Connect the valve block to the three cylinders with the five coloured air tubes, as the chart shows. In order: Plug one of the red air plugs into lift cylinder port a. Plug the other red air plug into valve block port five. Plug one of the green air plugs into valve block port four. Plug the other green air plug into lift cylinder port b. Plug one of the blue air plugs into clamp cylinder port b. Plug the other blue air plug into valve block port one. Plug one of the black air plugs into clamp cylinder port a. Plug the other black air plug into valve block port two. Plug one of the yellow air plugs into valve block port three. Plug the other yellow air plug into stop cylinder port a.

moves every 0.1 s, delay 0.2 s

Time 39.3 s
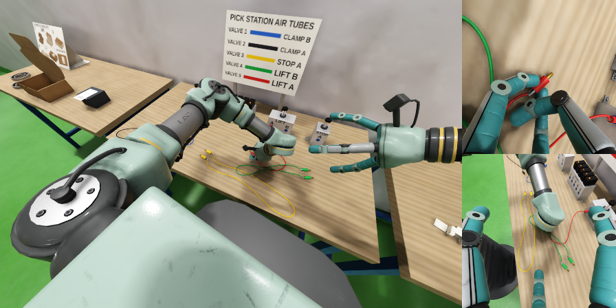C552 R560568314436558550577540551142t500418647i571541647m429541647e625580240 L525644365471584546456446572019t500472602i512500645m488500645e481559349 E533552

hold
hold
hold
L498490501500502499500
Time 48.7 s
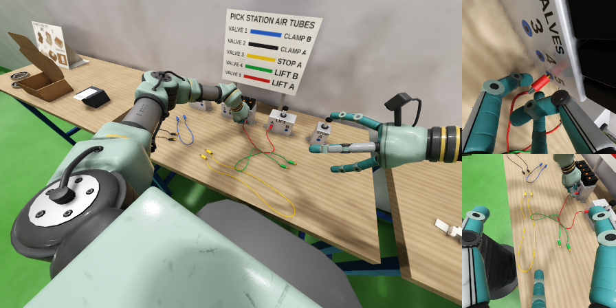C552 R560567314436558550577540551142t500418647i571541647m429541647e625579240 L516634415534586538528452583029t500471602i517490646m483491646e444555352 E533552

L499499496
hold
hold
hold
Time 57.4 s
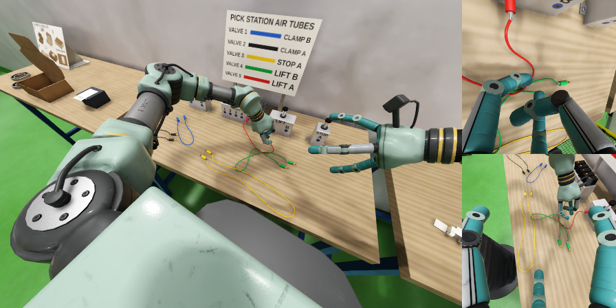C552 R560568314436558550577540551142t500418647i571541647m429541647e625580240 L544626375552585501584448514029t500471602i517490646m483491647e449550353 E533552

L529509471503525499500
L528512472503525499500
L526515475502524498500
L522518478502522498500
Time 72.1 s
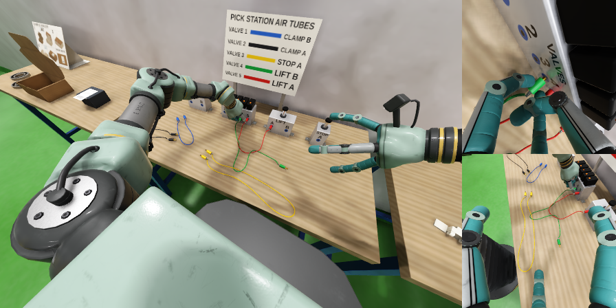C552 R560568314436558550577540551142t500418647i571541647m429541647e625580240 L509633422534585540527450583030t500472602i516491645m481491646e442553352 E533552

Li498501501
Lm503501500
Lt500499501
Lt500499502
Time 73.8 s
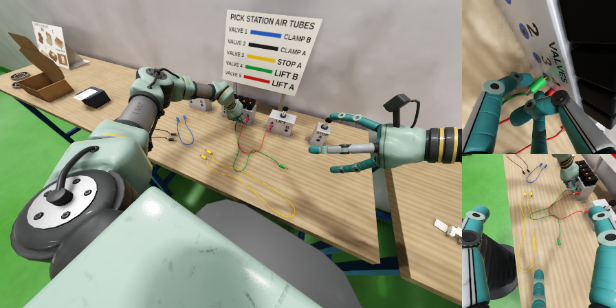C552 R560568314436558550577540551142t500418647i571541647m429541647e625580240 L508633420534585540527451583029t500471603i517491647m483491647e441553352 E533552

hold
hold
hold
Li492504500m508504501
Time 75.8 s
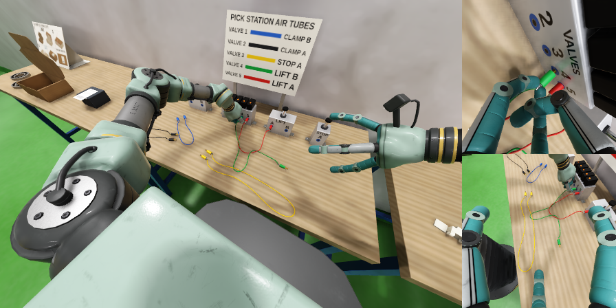C552 R560568314436558550577540551142t500418647i571541647m429541647e625580240 L508634418535586538529452583015t500472601i509497646m491497645e440553352 E533552

L506495512
L507496512501500498500t500500499
L505496511498500492500i487509493m514510491
L503497510495500486500
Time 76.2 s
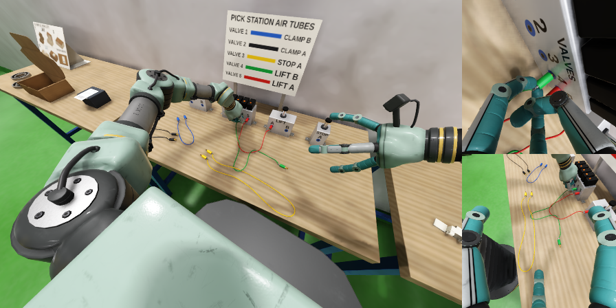C552 R560568314436558550577539551142t500418647i571541647m429541647e625580241 L509634421534586538529452583018t500472601i509492647m492492646e443555353 E533552

L501498510492500480500i487510493m514510491
L500498509493500480500
L502498508498500491500t500500501
L505497506505500505500
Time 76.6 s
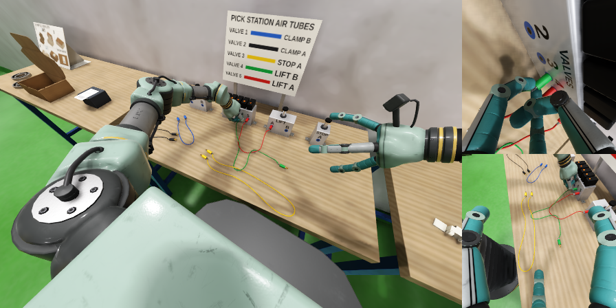C552 R560567315436558551577539551142t500418647i571541647m429541647e626580241 L509634422547583531522455586020t500472600i509490647m491490646e441559353 E533552

L507496505510500516500
L508495504512500518500
L505497501509500513500
L502498497506500507500
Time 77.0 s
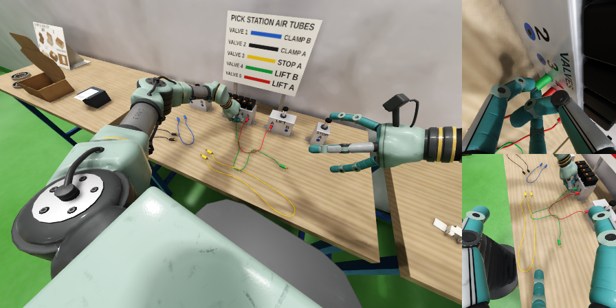C552 R560568315436558550577540551142t500418647i571541647m429541647e626580241 L509634422540585535526453585021t500472601i509490647m491489646e442557353 E533552

L499499494
L498500492
L497499492
L498498493e499495500
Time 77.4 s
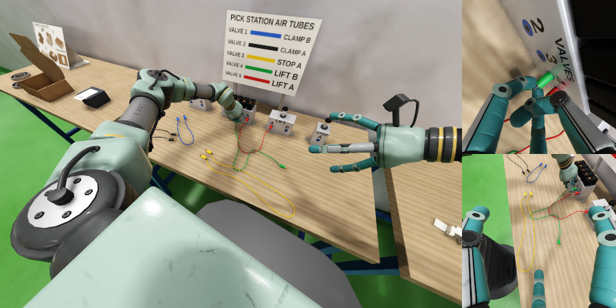C552 R560568314436558550577540551142t500418647i571541647m429541647e625580240 L508635420534586538529451582016t500472601i509495647m492495645e441554352 E533552

Lm514503492e501497500
Lt500500501i486502494
Li486501494
Lt500499502m514501493
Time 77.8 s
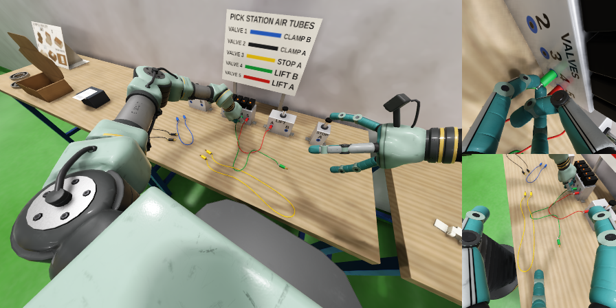C552 R560568314436558550577540551142t500418647i571541647m429541647e625580240 L508635418535585539529451582015t500472601i510499647m492499644e440552352 E533552

hold
Lt500500498i505497499m496497499
Li508496499m492496499
hold
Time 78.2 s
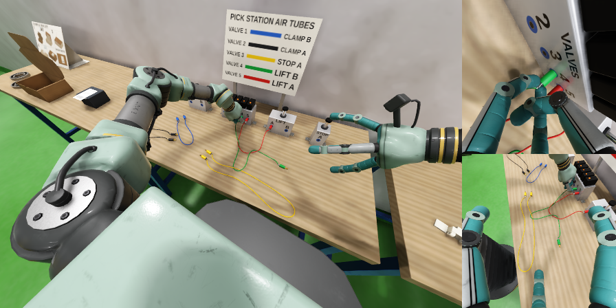C552 R560568314436558550577540551142t500418647i571541647m429541647e625580240 L508635418535585539529451582016t500472602i510499647m492498644e440552352 E533552

Li508494500m492495500
Li504495501m495495502
L500499498t500500501i501496501m498496503
Li498498501
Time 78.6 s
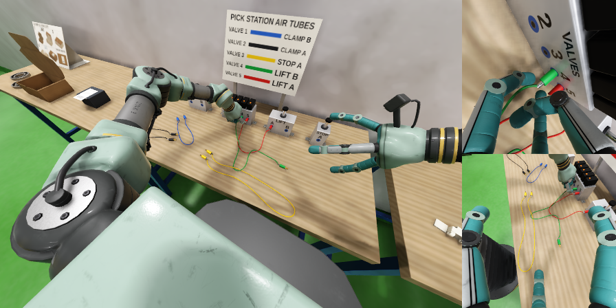C552 R560568314436558550577540551142t500418647i571541647m429541647e625580240 L507634418535585539529451582027t500472600i518494646m484494643e440552352 E533552

Lt500500502i498499500
hold
Lm501500500
hold
hold
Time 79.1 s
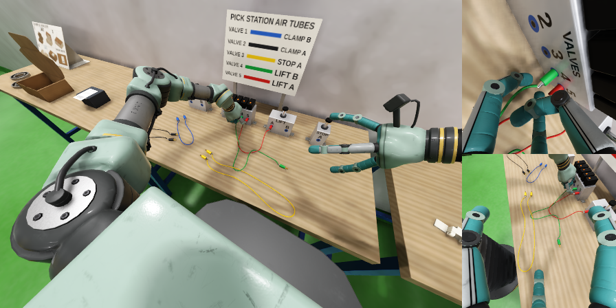C552 R560568314436558550577540551142t500418647i571541647m429541647e625580240 L508635418535585539529451582029t500472602i517491647m483491646e440552352 E533552

hold
L499492492501504500500
L500487484502510501500
L503482475502516502500
L508482468502520502500
L513483463502523502500
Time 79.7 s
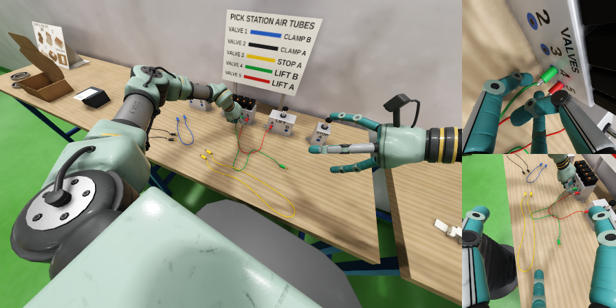C552 R560568314436558550577540551142t500418647i571541647m429541647e625580240 L507633415537585538534450580029t500472602i518491647m483491646e436550351 E533552

L517486462502524502500
L520489462502524501500
L522491463502524501500
L522493463502524501500
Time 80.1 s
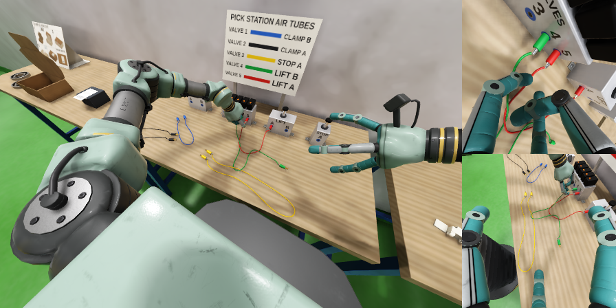C552 R560568314436558550577540551142t500418647i571541647m429541647e625580240 L512628404543585529555449566029t500472602i517491647m483491646e433547351 E533552

L524494463502524501500
L525495463502524500500
L525496463502524500500
L525498463502524500500e517501504
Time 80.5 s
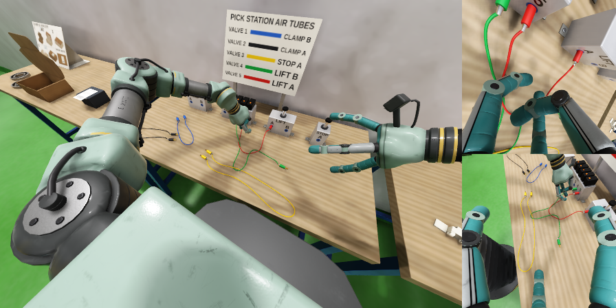C552 R560568314436558550577540551142t500418647i571541647m429541647e625580240 L519626393548585520570449550029t500472602i517491647m483491646e434546351 E533552

L526499463502524500500
L527500464502524500500
L527500465502524500500
L527502465502524500500
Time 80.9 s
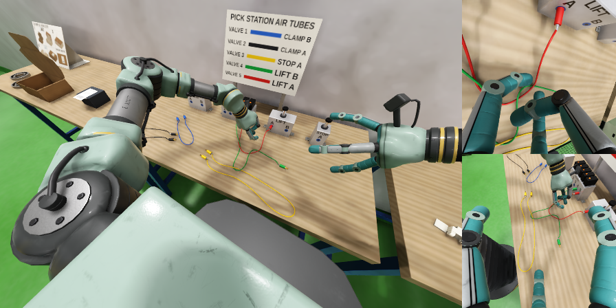C552 R560567314436558550577540551142t500418647i571541647m429541647e625579240 L529625380552585506582448524029t500472602i517491647m483491646e439546352 E533552

L526504466502524499500
L526506466502524499500
L525507468502524499500
L525509468502524499500
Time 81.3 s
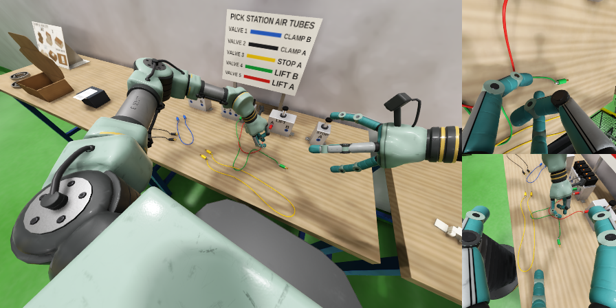C552 R560567314436558550577540551142t500418647i571541647m429541647e625579240 L539626368553585493585447499029t500472602i517491647m483491646e446549353 E533552

L524511471502523498500
L522515473502523498500
L519517477502521498500
L513516484502517498500
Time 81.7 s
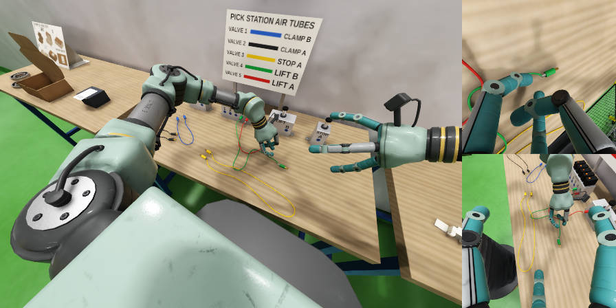C552 R560567314436558550577540551142t500418647i571541647m429541647e625579240 L547630358550584481581446474028t500472602i517491647m483491646e455554353 E533552

L508513490501512498500
L503507496501506499500
hold
hold
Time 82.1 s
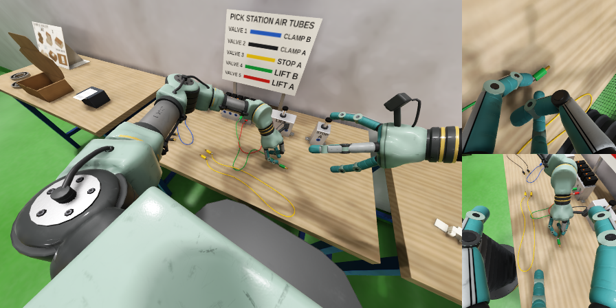C552 R560567314436558550577540551142t500418647i571541647m429541647e625579240 L552636353547584473573445458029t500472602i517491647m483491646e461559353 E533552

hold
hold
hold
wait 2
L499499500
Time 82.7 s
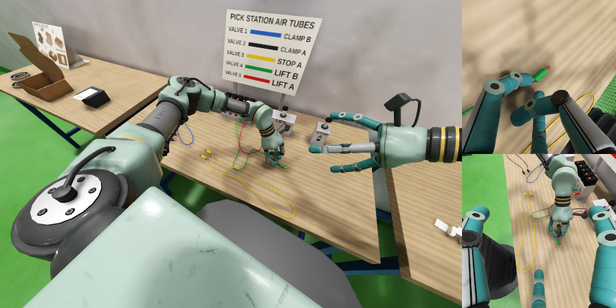C552 R560567314436558550577540551142t500418647i571541647m429541647e625579240 L552636353547584473573446458029t500472602i517491647m483491646e461559353 E533552

hold
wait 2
L502502496
L505506493
L508511491500501500500
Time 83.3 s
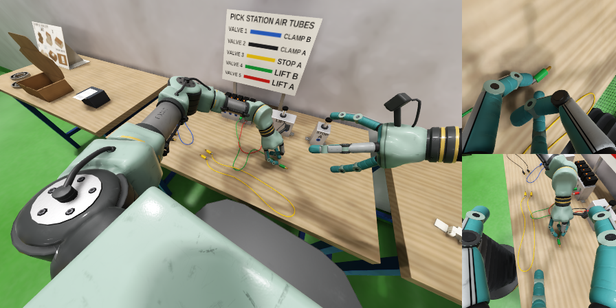C552 R560567314436558550577540551142t500418647i571541647m429541647e625579240 L552636353547584473573446458029t500472602i517491647m483491646e461559353 E533552

L510512490
L509512492
L507510494
L503508497
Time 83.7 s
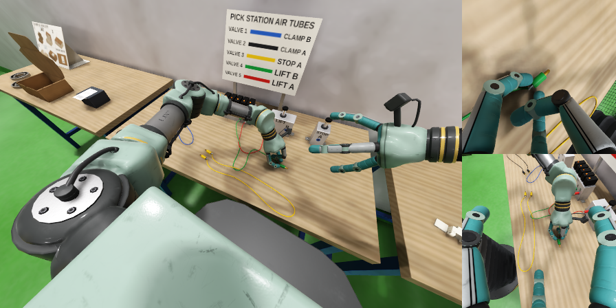C552 R560567314436558550577540551142t500418647i571541647m429541647e625579240 L555641350547584472572446457028t500472602i517491647m483491646e465562352 E533552

L501506497
Li500498501m500499501
L499504498i500496502m499497502
Li501494502m499494503
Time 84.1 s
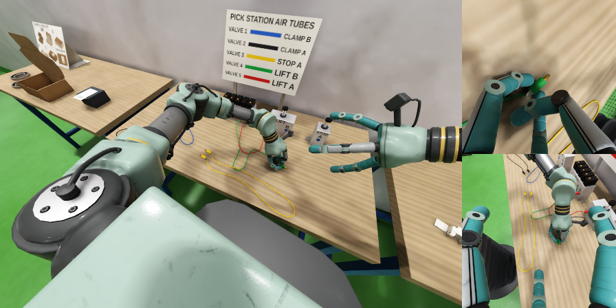C552 R560567314436558550577539551142t500418647i571541647m429541647e625579240 L557642350547584472572446457026t500472602i516493646m484493645e466563352 E533552

Li501491503m498492504
Li502489503m498490504
Li503487503m497488504
hold
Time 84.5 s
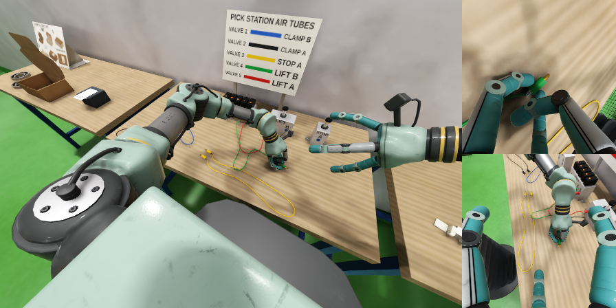C552 R560567314436558550577540551142t500418647i571541647m429541647e625579241 L557642350547584472572445457026t500472602i516492646m484492647e466563352 E533552

hold
Li491506499m509507498
Li487509494m514510493
Lm513508493
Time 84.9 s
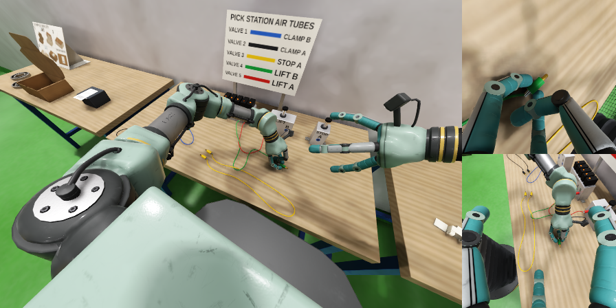C552 R560567314436558550577540551142t500418647i571541647m429541647e625579241 L557642350547584472572445457027t500472602i515490647m485491647e466563352 E533552

Li493500497m509502496
Li494497499
Lm509500497
Lm509501497
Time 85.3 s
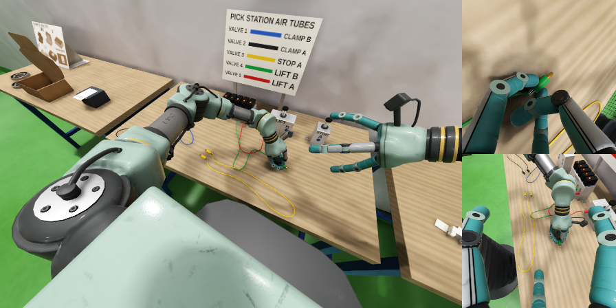C552 R560567314436558550577540551142t500418647i571541647m429541647e625579240 L556643350547584472572446457020t500472602i513498645m488498645e466564351 E533552

Lt500500498i494497499m509502496
Li495497499m509503496
hold
hold
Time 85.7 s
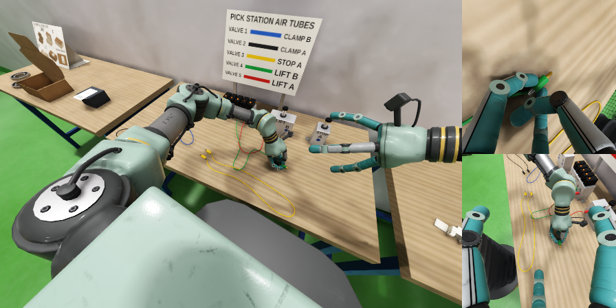C552 R560567314436558550577540551142t500418647i571541647m429541647e625579240 L556643350547584472572446457020t500472601i513497645m488498646e466564351 E533552

hold
Lt500500501i488502496m511500496
Li483503492m519502490
Lt500500502
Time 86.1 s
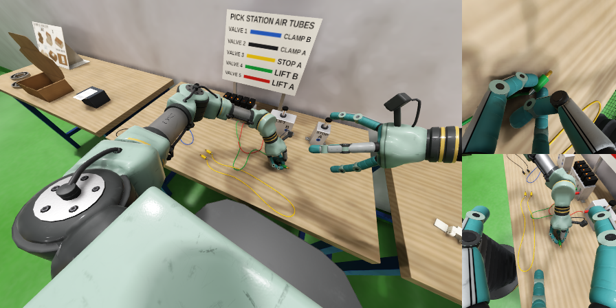C552 R560567314436558550577540551142t500418647i571541647m429541647e625579240 L556643350547584472572446457020t500472600i513497645m488499645e466564351 E533552

hold
hold
Lt500500498
Li484501493
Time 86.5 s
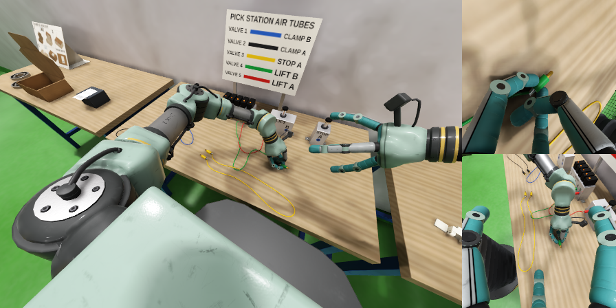C552 R560567314436558550577540551142t500418647i571541647m429541647e625579240 L556643350547584472572446457019t500472601i513498645m489500645e466564351 E533552

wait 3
L499491499499496500500
L499482500499492501500
L500472504499486501500
L501468507498481502500
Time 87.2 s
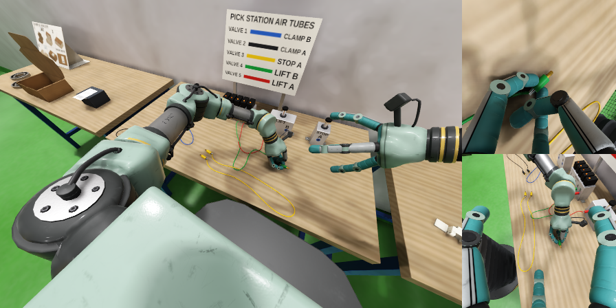C552 R560567314436558550577540551142t500418647i571541647m429541647e625579240 L556643350547584473573445459019t500472600i513498645m489500645e466564351 E533552

L501470510498477502500e498473504
L502474513497476502500e498474502
L502479514498476501500
L502483515498478501500
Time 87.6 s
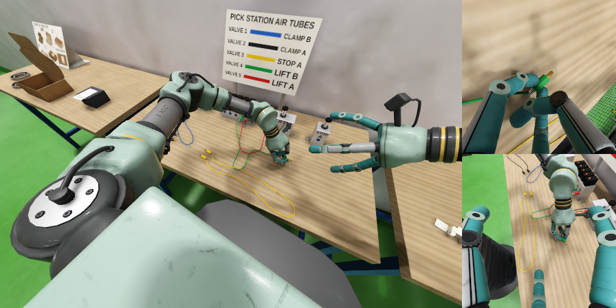C552 R560567314436558550577540551142t500418647i571541647m429541647e625579240 L557632353551584483582447480019t500472600i513498645m489500645e463553353 E533552

L501489510499484500500
hold
L500497500500497500500
hold
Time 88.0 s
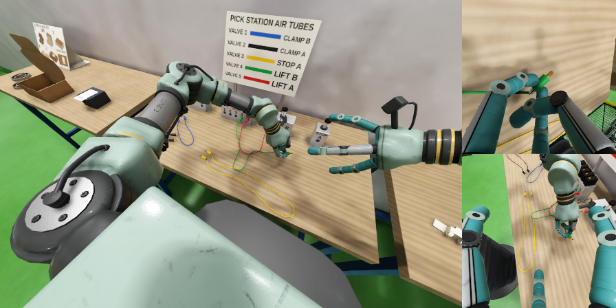C552 R560569314436558550577540551142t500418647i571541647m429541647e625580240 L558630358553585492585447498019t500472600i513498645m489500645e463550353 E533552

hold
L500493505499492500500
L501488511499484500500
L502487516498478500500
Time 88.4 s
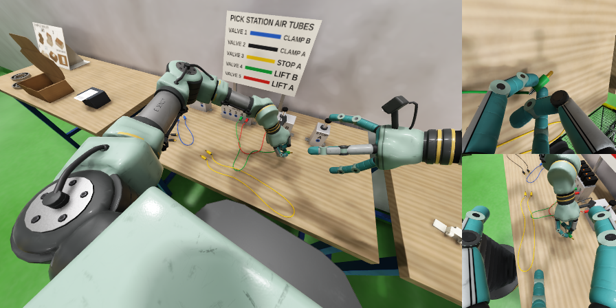C552 R560569314436558550577540551142t500418647i571541647m429541647e625580240 L558629358553585493585447501019t500472600i513498645m489500645e463549353 E533552

L502490517498476501500
L503493518498476500500
L503495518498476500500
L503498519498476500500
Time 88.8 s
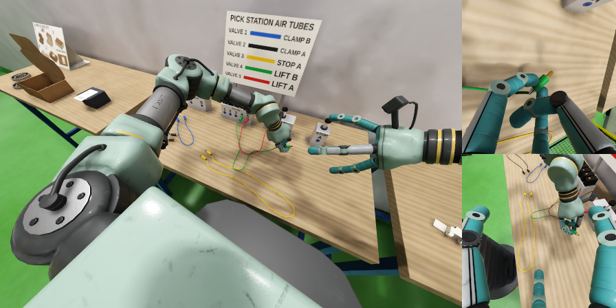C552 R560568314436558550577540551142t500418647i571541647m429541647e625580240 L559626365553585505582448524019t500472600i513498645m489500645e464545353 E533552

L503499519498476500500
L504500520498476500500e515502498
L504501519498476499500e515501497
L504502520498476499500e517505498
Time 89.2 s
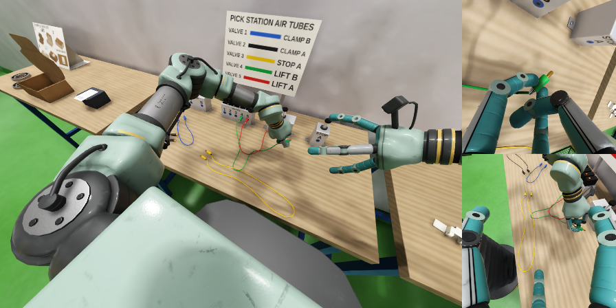C552 R560569314436558550577540551142t500418647i571541647m429541647e625580240 L560626372549585518572449547019t500472600i513498645m489500645e467545353 E533552

L503504520499476499500e516508498
L504505520498476499500e519510496
L505507520498476499500
L505513520498476498500
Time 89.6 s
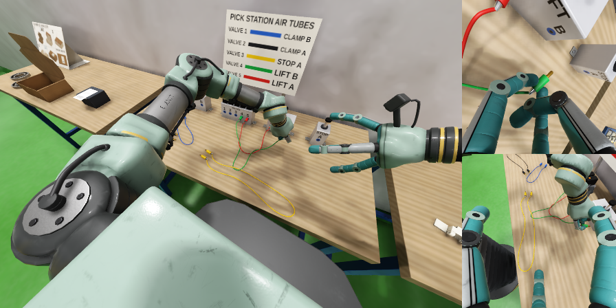C552 R560568314436558551577540551142t500418647i571541647m429541647e625580240 L561626380544585529555449566019t500472600i513498645m489500645e472545352 E533552

L506513520498477498500
L505513516499481498500
L503510511499487499500
L501505505500493499500
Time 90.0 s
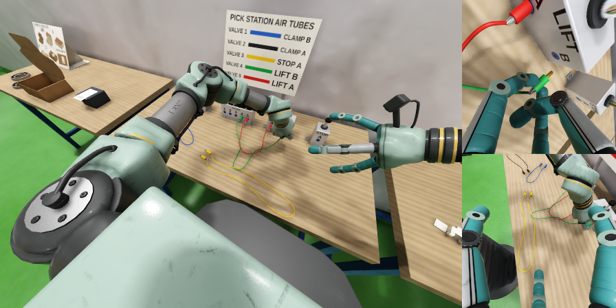C552 R560568314436558550577540551142t500418647i571541647m429541647e625580240 L563631387537585537534451580019t500472600i513498645m489500645e479550350 E533552

hold
hold
L499499499
hold
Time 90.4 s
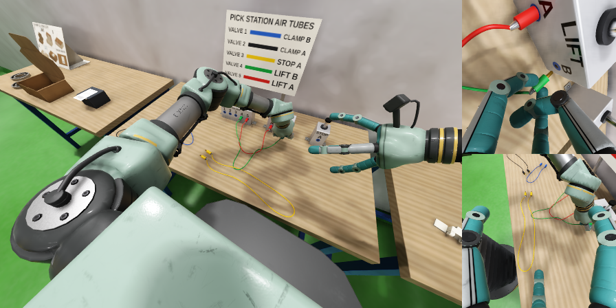C552 R560568314436558550577540551142t500418647i571541647m429541647e625580240 L563633389535585539529450582019t500472600i513498645m489500645e480552350 E533552

hold
L500500501501501500500
L501502504501503499500
L502503505501503499500
L501502505501503499500
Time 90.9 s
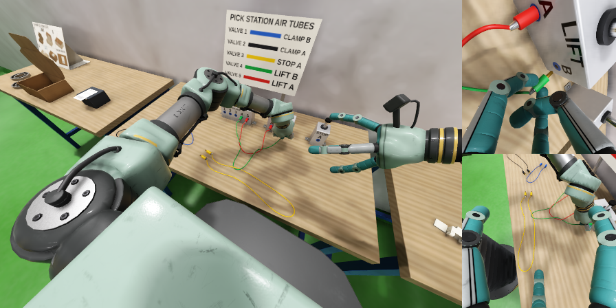C552 R560568314436558550577540551142t500418647i571541647m429541647e625580240 L564633389535585539529450581019t500472600i513498645m489500645e481553350 E533552

L501500504
L501500504
L502499504
L502499504
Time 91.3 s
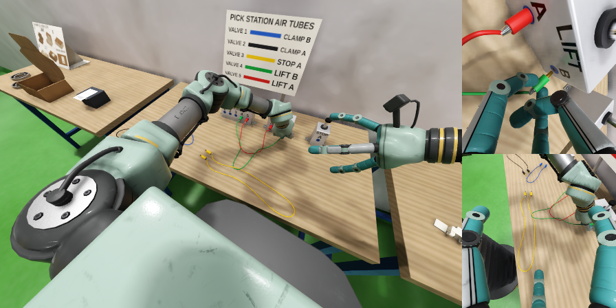C552 R560568314436558550577540551142t500418647i571541647m429541647e625580240 L564634391537584539532449580019t500472600i513498645m489500645e481554349 E533552

L501498503
hold
hold
hold
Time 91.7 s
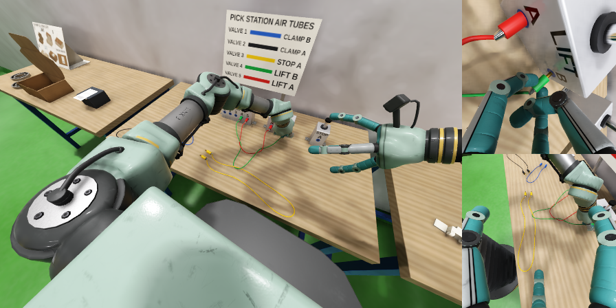C552 R560568314436558550577540551142t500418647i571541647m429541647e625580240 L565634393537584539532449580019t500472600i513497646m489499645e482555349 E533552

L499498501
L500498502501500501500
L501498502504500507500
L503498501507500514500
